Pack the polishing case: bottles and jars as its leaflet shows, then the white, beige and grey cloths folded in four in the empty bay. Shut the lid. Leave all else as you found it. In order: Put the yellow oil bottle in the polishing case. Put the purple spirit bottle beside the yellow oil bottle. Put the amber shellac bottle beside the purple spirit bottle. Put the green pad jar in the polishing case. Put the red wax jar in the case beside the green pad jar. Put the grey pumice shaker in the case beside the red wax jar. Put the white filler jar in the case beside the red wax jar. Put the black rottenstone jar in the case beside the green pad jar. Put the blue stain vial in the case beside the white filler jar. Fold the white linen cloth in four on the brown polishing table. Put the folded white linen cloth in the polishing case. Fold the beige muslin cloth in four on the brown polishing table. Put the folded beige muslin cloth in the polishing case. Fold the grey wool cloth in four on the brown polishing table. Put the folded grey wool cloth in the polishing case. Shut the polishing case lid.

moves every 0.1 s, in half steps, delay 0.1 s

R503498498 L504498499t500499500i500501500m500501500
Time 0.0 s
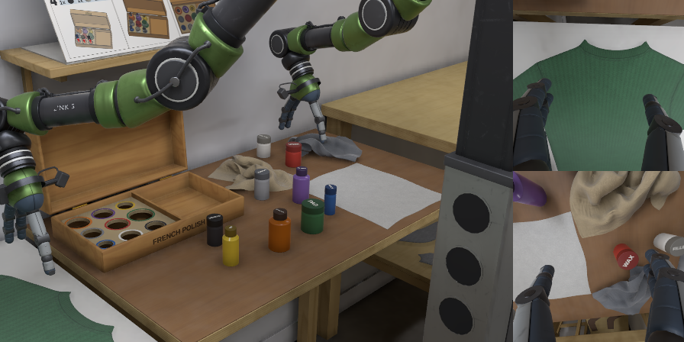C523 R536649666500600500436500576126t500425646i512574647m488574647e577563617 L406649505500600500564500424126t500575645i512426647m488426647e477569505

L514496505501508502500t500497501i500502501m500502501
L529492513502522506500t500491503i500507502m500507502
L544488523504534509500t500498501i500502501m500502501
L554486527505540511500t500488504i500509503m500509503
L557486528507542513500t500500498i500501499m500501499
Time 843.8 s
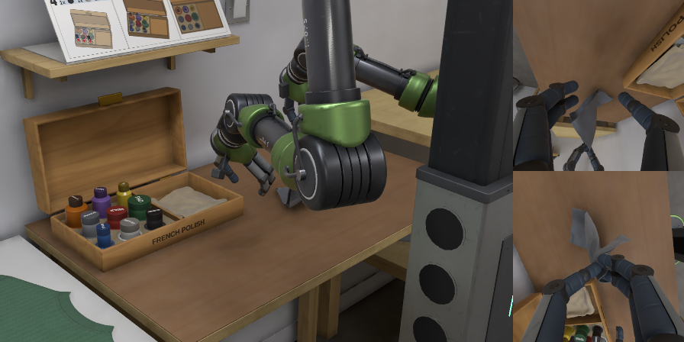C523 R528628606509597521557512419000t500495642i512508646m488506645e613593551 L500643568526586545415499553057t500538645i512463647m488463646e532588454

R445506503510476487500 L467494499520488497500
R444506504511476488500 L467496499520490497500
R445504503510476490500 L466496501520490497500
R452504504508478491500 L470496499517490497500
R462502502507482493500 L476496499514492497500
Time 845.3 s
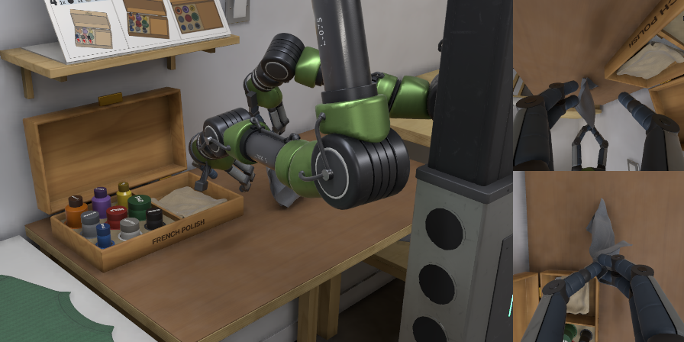C523 R512630608514593533576511436000t500495642i512508646m488506645e600593556 L490641568524574563410493543058t500538645i512463647m488463646e539587454

hold
L501498499
hold
hold
R503498500496502504500 L517498502503488497500t500503500i500497500m500497500
R503498500492506506500 L534498508506476497500t500502500i500498500m500498500
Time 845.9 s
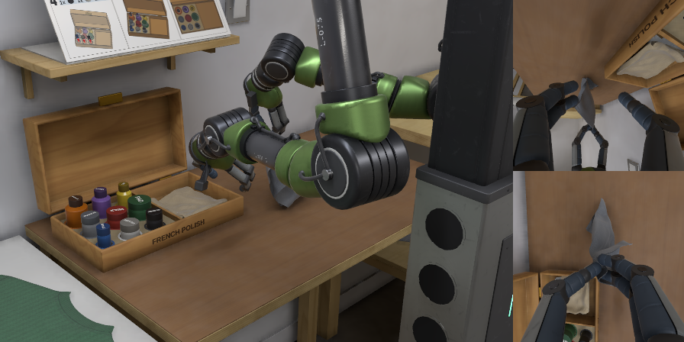C523 R512630608514594532576511436000t500495642i512508646m488506645e600593556 L490641568524574563410493542058t500538645i512463647m488463646e539587454

R503498500487508510500 L548496513508468497500t500505500i500495500m500495500
R503496500486510512500 L553492514508466497500
R503498500486510512500 L553490517511464497500t500505500i500495500m500495500
R503498500486512512500 L553490517511462497500m500496500
R504498501485512513500 L553490520514460497500t500505500i500495500m500495500
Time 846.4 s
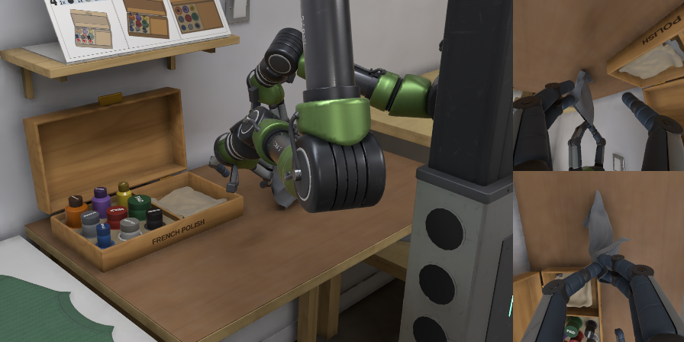C523 R512630608509597523571510431000t500495642i512508646m488506645e600593556 L500641571511571570402495521069t500544645i512457647m488458646e531586446

R503498503486512514500 L553490523514460497500
R503498503486512514500 L554490524514458497500t500505500i500495500m500495500
R503500500486512514500 L554492527511460497500i500496500m500496500
R504500501485514516500 L556494528511460497500t500505500i500494500m500494500
R504500501485514516500 L556496531510460498500t500504500
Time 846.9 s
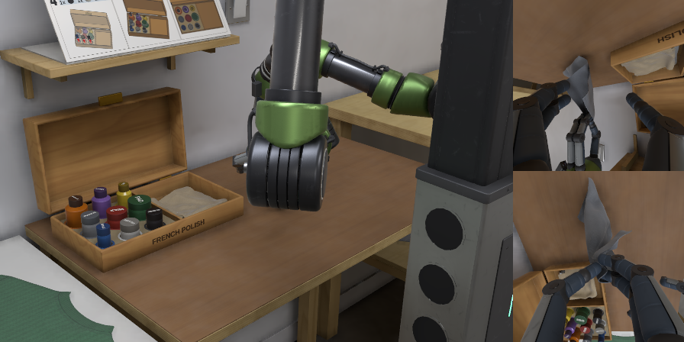C523 R512630608501599513564509424000t500495642i512508646m488506645e601593556 L510639576491564576400496491082t500550646i512451647m488451647e515588451

R504498501486514517500 L556498531510460498500t500506500i500494500m500494500
R504498498486516517500 L554498533508460500500
R504498498486516517500 L552498533508460500500t500505500i500495500m500495500
R504498498486514517500 L550498534508462500500m500496500
R503498500489512514500 L540498527507470498500
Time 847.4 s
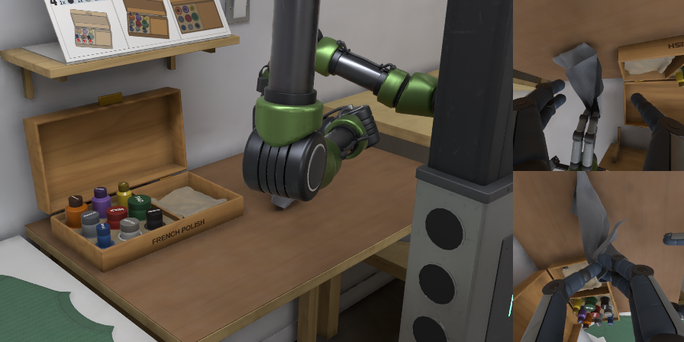C523 R512630608489599503554508416000t500495642i512508646m488506645e603593555 L520639583469559575407499462096t500557646i512444647m488444647e515592470

hold
L510500504t500501500
hold
hold
hold
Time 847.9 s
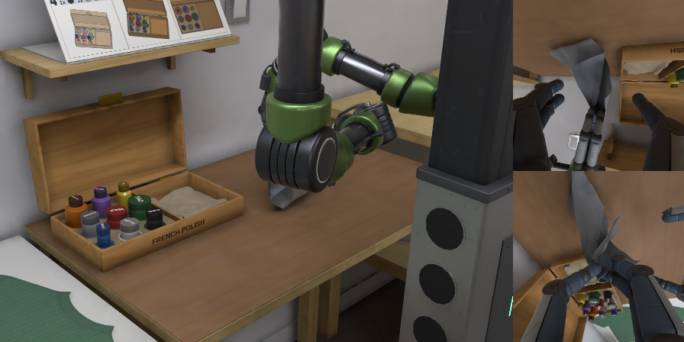C523 R512630608484599499550507414000t500495642i512508646m488506645e605593554 L524639586462557572412500453099t500559646i512443647m488442647e520593480

hold
hold
hold
L501498499
hold
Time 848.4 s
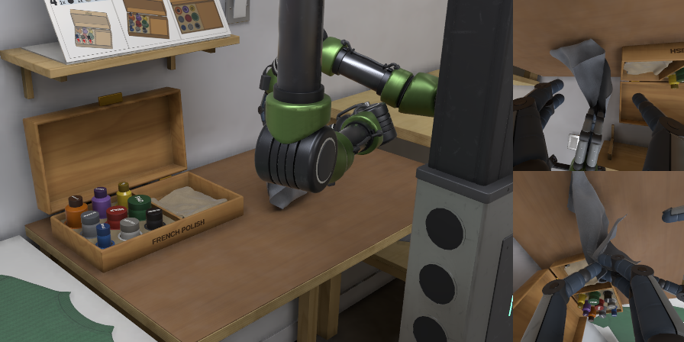C523 R512630608484599499550507414000t500495642i512508646m488506645e605593554 L524639586462557572412500453100t500559646i512443647m488442647e519593479

hold
hold
hold
L497502509500498500500t500503500i500497500m500497500
L495504517t500505500i500495500m500495500
L492506523500496500500t500505500i500495500m500495500
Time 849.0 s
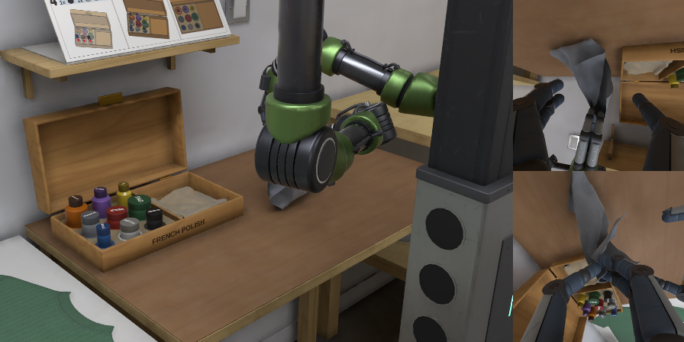C523 R512630608484599499550507414000t500495642i512508646m488506645e605593554 L524639586462557572412500453101t500560646i512442647m488442647e520593480

L492506526t500504500i500495500m500496500
L491506527t500504500i500495500m500496500
L491506527500498500500t500504500i500495500m500495500
L491508524500496500500t500504500i500496500m500495500
L486510526t500501500i500499500m500499500
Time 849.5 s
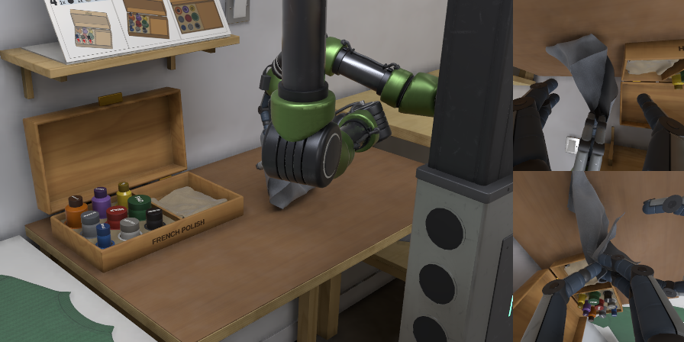C523 R512630608484599499550507414000t500495642i512508646m488506645e605593554 L522640592460557572413500451116t500567646i512434647m488434647e522593484

L478520534500494500500i500501500
L470526546500492500500t500496500i500504500m500504500
L467528543500490500500t500496501i500502501m500503501
R501500499 L471524530500492500500t500488502i500509502m500509502
L481516515t500499500i500501500m500501500
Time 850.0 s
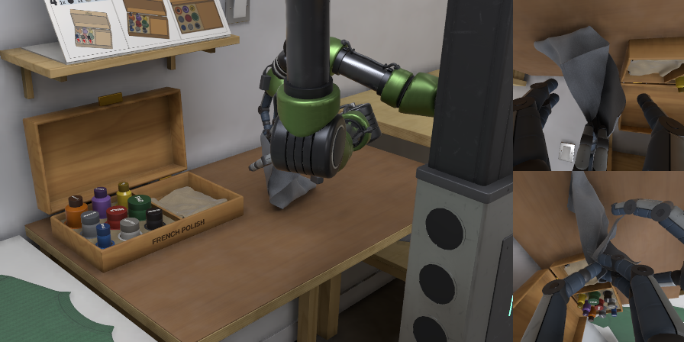C523 R512630608484599499550507414000t500495642i512508646m488506645e605593554 L517645600457557570415500447114t500566646i512435647m488435647e525593493

L489506500t500491501i500507501m500507501
L494500494t500502498i500498498m500499498
L497500492t500499499i500501499m500501499
L498500493t500499499i500501499m500501499
L498500493t500497499i500503499m500504499
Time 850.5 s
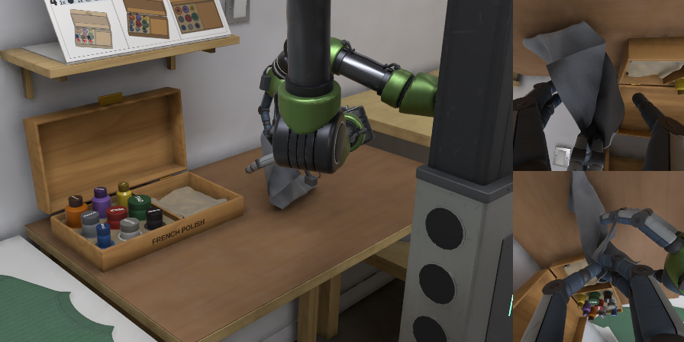C523 R512630608484599499550507414000t500495642i512508646m488506645e605593554 L514647601455558569416500446104t500560646i512439647m488440647e525592494

L498498493t500496500i500504500m500504500
L498498493t500496500i500504500m500505500
L498498493t500495500i500505500m500505500
L498498493m500505500
L497498492500502500500t500495500i500504500m500505500
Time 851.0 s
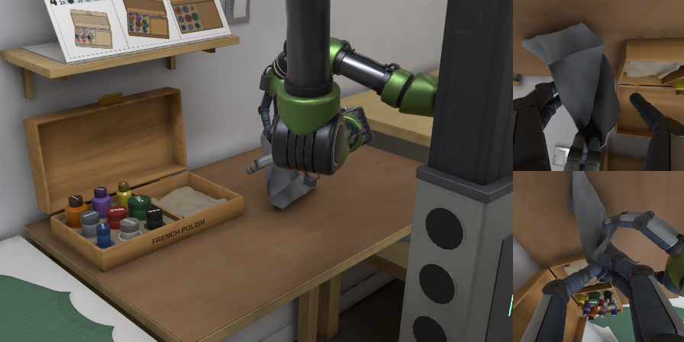C523 R512630608484599499550507414000t500495642i512508646m488506645e605593554 L514647600456558569416500446092t500554646i512445647m488446647e525593493

L497498492500504500500t500495500i500505500m500505500
L498498490t500495500i500505500m500505500
L500498492501506501500t500495500i500505500m500505500
L500498492501506501500t500495500i500505500m500505500
L500498492500508500500t500495500i500505500m500505500
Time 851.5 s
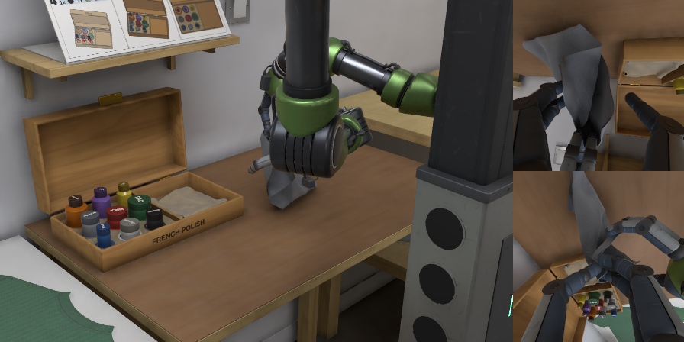C523 R512630608484599499550507414000t500495642i512508646m488506645e605593554 L513646599457558570415500447078t500547646i512451647m488453647e524593491

L500496492500506500500t500495500i500505500m500505500
L500496492500506500500t500495500i500505500m500505500
L498496490500506500500t500496500i500505500m500505500
L497498492500506500500t500495500i500505500m500505500
L498498493500508500500t500496500i500505500m500505500
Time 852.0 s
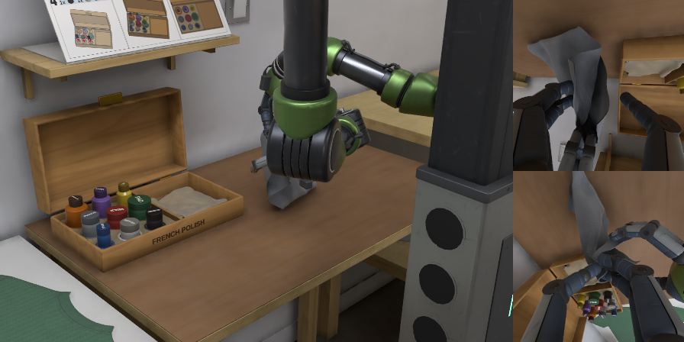C523 R512630608484599499550507414000t500495642i512508646m488506645e605593554 L513646598460558572413500452063t500540646i512459647m488460647e523593487

L500496494500508500500t500495500i500505500m500505500
L498496493500508500500t500496500i500505500m500505500
L498496493501508501500t500495500i500505500m500505500
L500498494501508501500t500495500i500505500m500505500
L500498494500508500500t500495500i500505500m500505500
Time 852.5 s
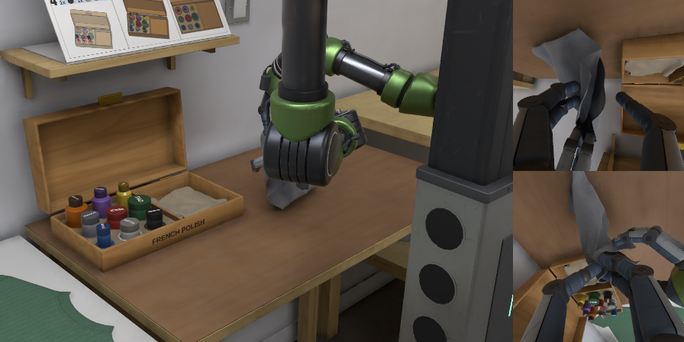C523 R512630608484599499550507414000t500495642i512508646m488506645e605593554 L513646597464558574410500457050t500533646i512466647m488467647e522593484

L500498494500508500500t500496500i500505500m500505500
L498498496500508500500t500495500i500505500m500505500
L498496496500508500500t500495500i500505500m500505500
L498496496500508500500t500495500i500505500m500505500
L500498494500508500500t500496500i500505500m500505500
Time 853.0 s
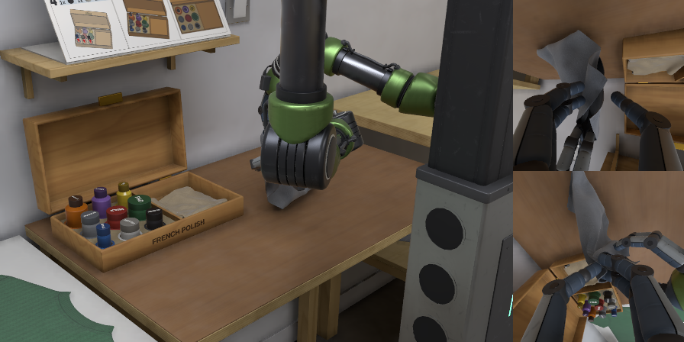C523 R512630608484599499550507414000t500495642i512508646m488506645e605593554 L512645596469557576408500462035t500526646i512473647m488474647e521593481

L500498494500508500500t500495500i500505500m500505500
L500498494500508500500t500496500i500505500m500505500
L498496496500508500500t500498499i500502499m500502499
Lt500492497i500506498m500506498
Lt500499500i500503500m500501500
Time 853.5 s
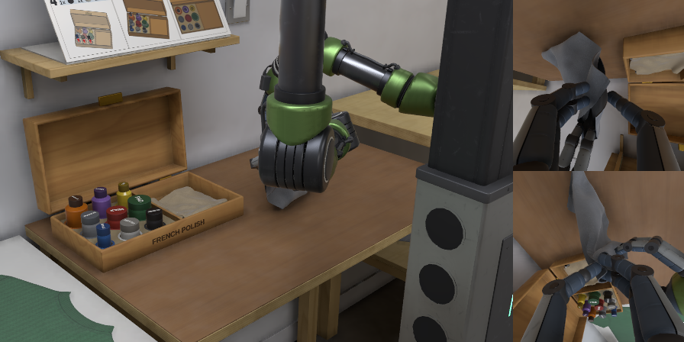C523 R512630608484599499550507414000t500495642i512508646m488506645e605593554 L512645595473558577405500467023t500520645i512479647m488481646e520593478

Lt500497500i500503500m500503500
Lt500493498i500506499m500506499
Lt500502501i500500501m500499501
Li500498501m500497501
hold
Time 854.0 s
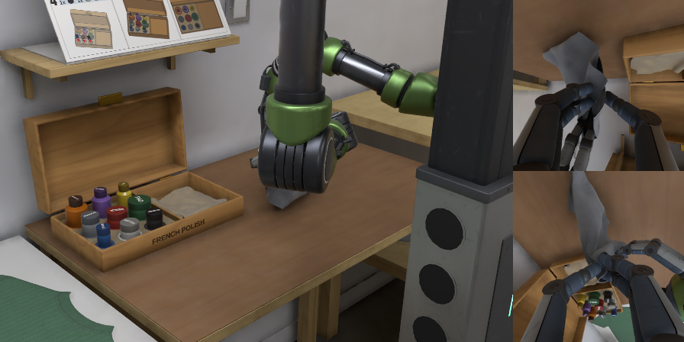C523 R512630608484599499550507414000t500495642i512508646m488506645e605593554 L512645595474558577405500468011t500513644i512485646m488486646e519593477

hold
hold
hold
hold
hold
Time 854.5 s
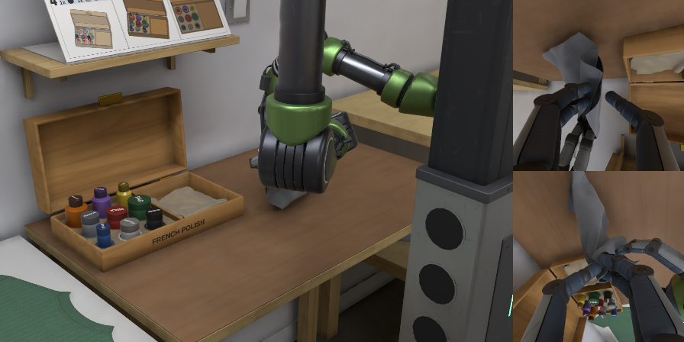C523 R512630608484599499550507414000t500495642i512508646m488506645e605593554 L512645595474558577405500468019t500519646i512482647m488482647e519593477

hold
R500498497504498493500 L500498497500506500500
R500498497508498486500 L499498499500508500500
R498498496512496481500 L497498497500512500500
R498498496512496481500 L497498497500512500500
R497498497512496481500 L497498497500512500500
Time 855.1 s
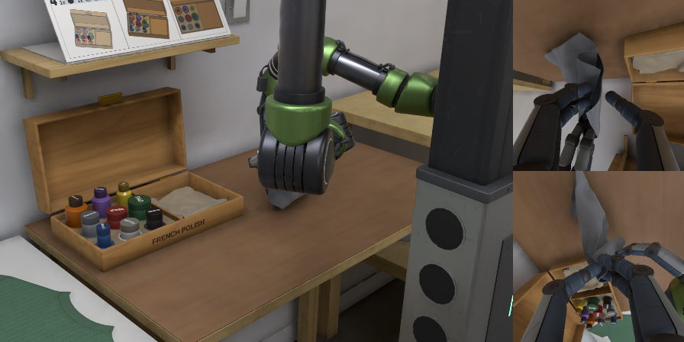C523 R512630608492600504552507415000t500495642i512508646m488506645e603593555 L512645595478558578404500473019t500519646i512482647m488482647e519593476

R499498499514498480500 L497498497500512500500
R500500497514498480500 L499496499500512500500
R500500497514498480500 L497496497500512500500i500501500m500501500
R500498497514496480500 L497498497500512500500
R500498497514496480500 L497498497500512500500
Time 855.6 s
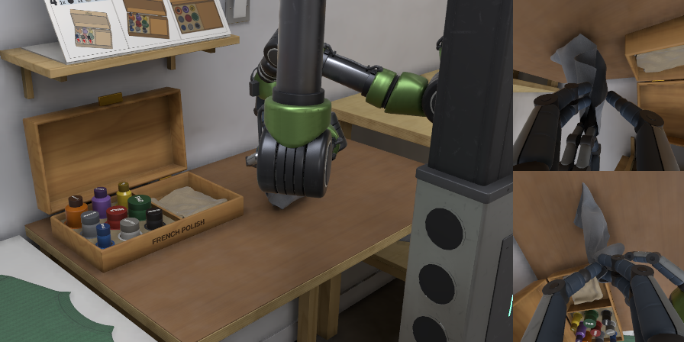C523 R512630608506599513555508417000t500495642i512508646m488506645e598593557 L511644595485558580402500482019t500519646i512482647m488482647e519593472

R500498497514496480500 L499498499500512500500
R498500496512496481500 L499496499500512500500
R500500497512496481500 L499498499500512500500
R498500496512498481500 L497498497500510500500
R500498497508498486500 L497498497500508500500
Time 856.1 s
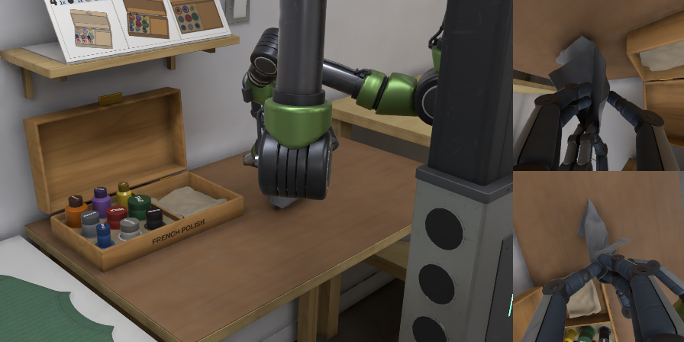C523 R512630608519595523558508419000t500495642i512508646m488506645e594593557 L511644595492558581400500490019t500519646i512483647m488483647e519592469

L500498497
hold
hold
hold
hold
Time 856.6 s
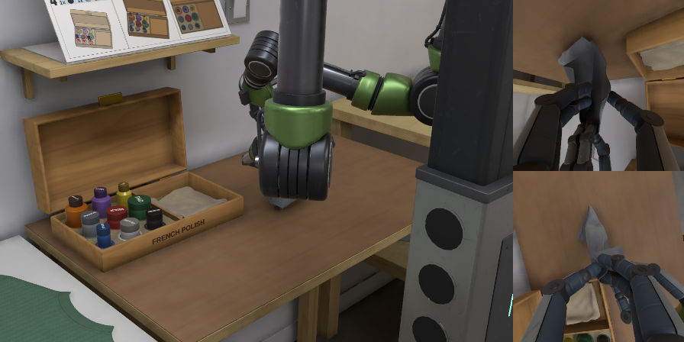C523 R512630608524594525559507420000t500495642i512508646m488506645e591592558 L510644595494558581400500493019t500519646i512483647m488483647e519592468

hold
hold
hold
hold
hold
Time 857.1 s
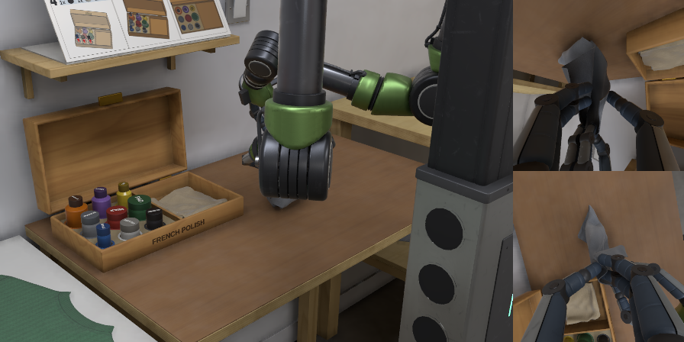C523 R512630608524594525559507420000t500495642i512508646m488506645e591592558 L510644595494558581400500493019t500519646i512483647m488483647e519592468

hold
hold
hold
hold
hold
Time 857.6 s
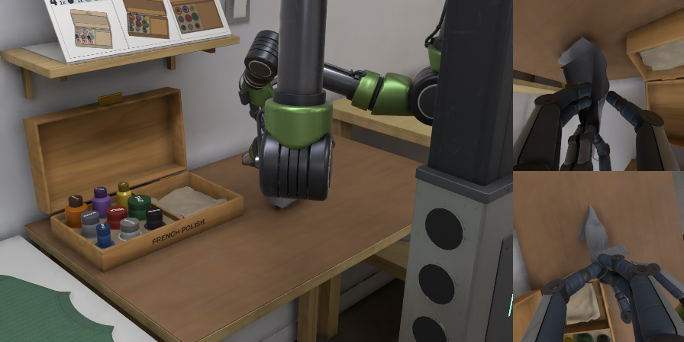C523 R512630608524594525559507420000t500495642i512508646m488506645e591592558 L510644595494558581400500493019t500519646i512483647m488483647e519592468

hold
hold
hold
hold
L503488486t500501500i500499500m500498500
L505478469t500504500i500496500m500496500
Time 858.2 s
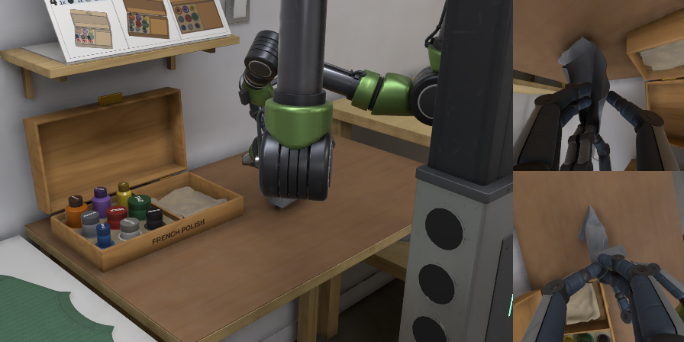C523 R512630608524594525559507420000t500495642i512508646m488506645e591592558 L510644595494558581400500493019t500519646i512483647m488483647e519592468

L515472453501498501500
L529474447506496500500t500503500i500496500m500496500
L546492461513490501500t500504500i500495500m500495500
L558512480517486502500
L560530507517488502500t500505500i500495500m500495500
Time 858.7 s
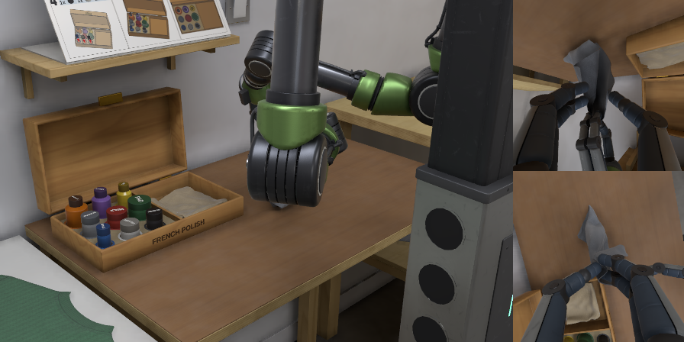C523 R512630608524594525559507420000t500495642i512508646m488506645e591592558 L515640586491555583401500489030t500524646i512477647m488477647e516591461

R501500501 L553538526514490503500
L542536532510494501500t500503500i500497500m500497500
L532530530507494501500i500498500
L520518519
hold
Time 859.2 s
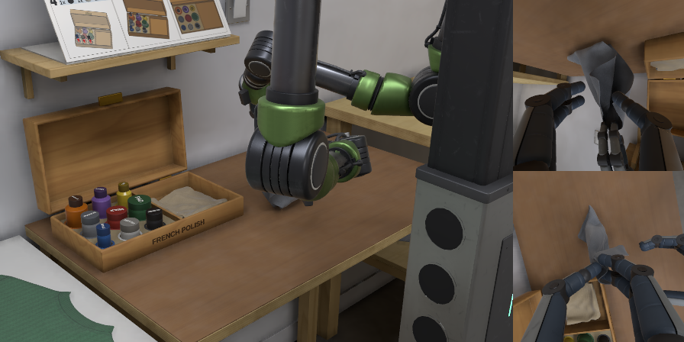C523 R512630608524594525559507419000t500495642i512508646m488506645e591592558 L524647592485547587401500483039t500529646i512473647m488473647e516592471

L503504500
L501500499
hold
hold
hold
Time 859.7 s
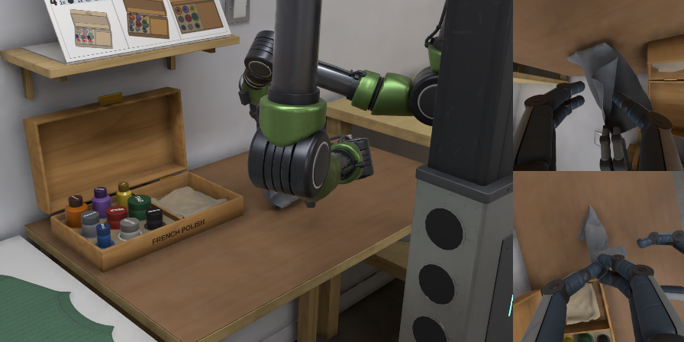C523 R512630608524594525559507420000t500495642i512508646m488506645e591592558 L525648592484547587402500482039t500529646i512472647m488472647e517593473

hold
hold
hold
hold
hold
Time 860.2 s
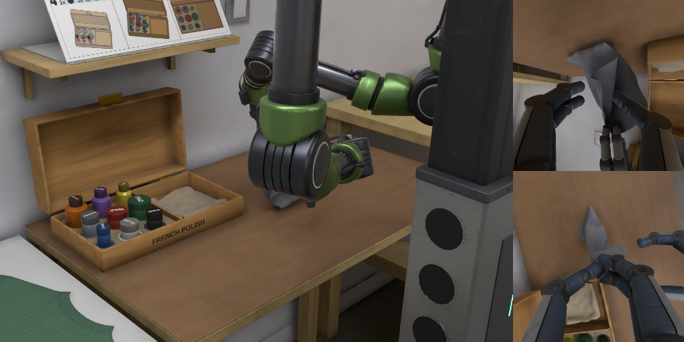C523 R512630608524594525559507420000t500495642i512508646m488506645e591592558 L525648592484547587402500482039t500529646i512472647m488472647e517593473

hold
hold
hold
hold
hold
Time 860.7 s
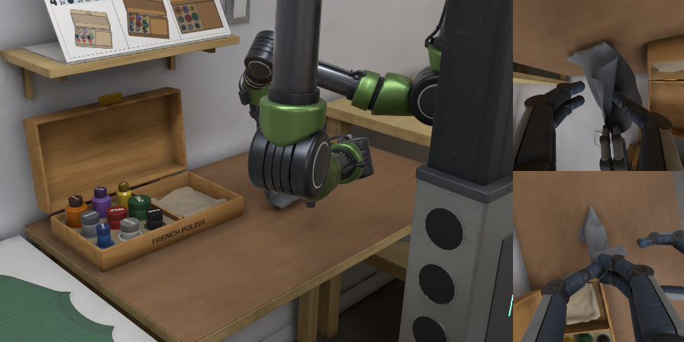C523 R512630608524594525559507420000t500495642i512508646m488506645e591592558 L525648592484547587402500482039t500529646i512472647m488472647e517593473

hold
hold
hold
L499504507
L498510517
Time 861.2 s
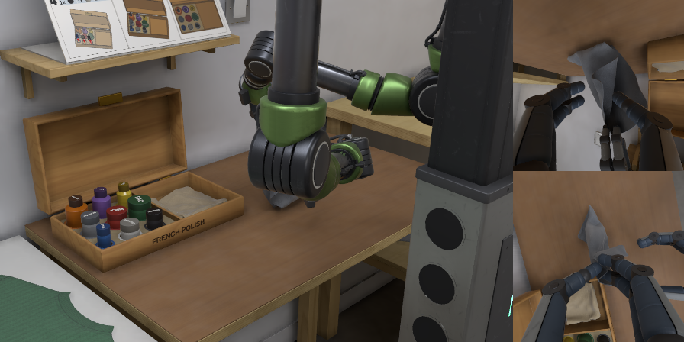C523 R512630608524594525559507420000t500495642i512508646m488506645e591592558 L525648592484547587402500482039t500529646i512472647m488472647e517593473

L496514527
L495518531
L495516528
L496512524
L497508514
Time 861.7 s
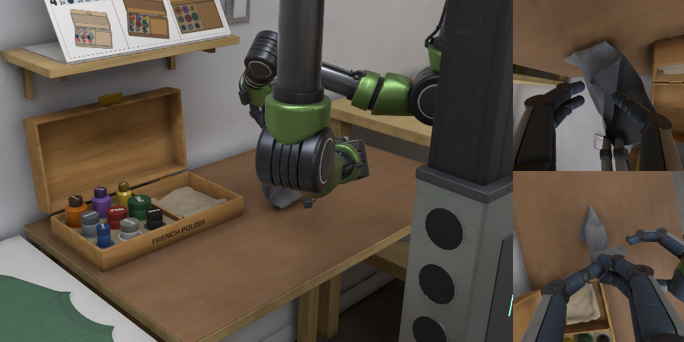C523 R512630608524594525559507420000t500495642i512508646m488506645e591592558 L524651598484547587402500482039t500529646i512472647m488472647e519593478

hold
hold
Lt500497500i500503500m500503500
Lt500494498i500505499m500505499
Lt500497500i500503500m500503500
Lt500493498i500505499m500505499
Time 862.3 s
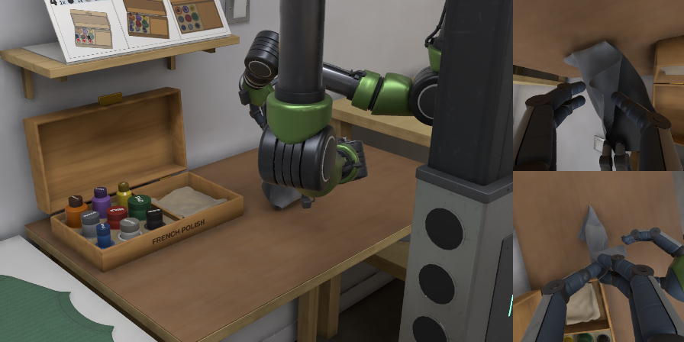C523 R512630608524594525559507420000t500495642i512508646m488506645e591592558 L523652599484547587402500482035t500526645i512474647m488475647e520593480

Lt500498500i500502500m500502500
Lt500496499i500504499m500503499
Lt500491497i500508498m500508498
Lt500499500i500501500m500501500
Lt500495499i500505499m500505499
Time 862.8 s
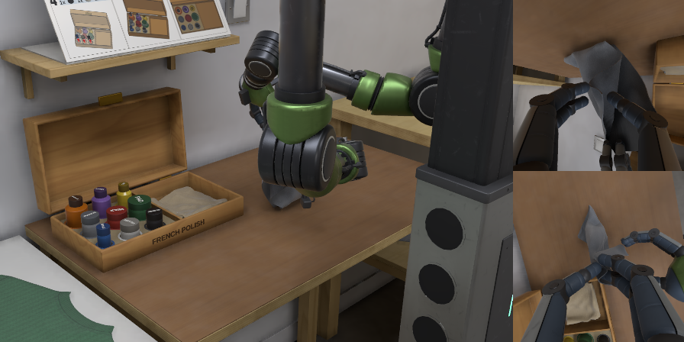C523 R512630608524594525559507420000t500495642i512508646m488506645e591592558 L523652599484547587402500482022t500519644i512480645m488480645e520593480

Lt500503502i500499501m500499501
Lt500494499i500505499m500505499
Lt500501501i500500501m500500501
Lt500494498i500505499m500505499
Lt500502501i500499501m500498501
Lt500494499i500504499m500504499
Lt500489496i500509497m500509497
Lt500483492i500513495m500514495
Lt500482491i500516494m500516494
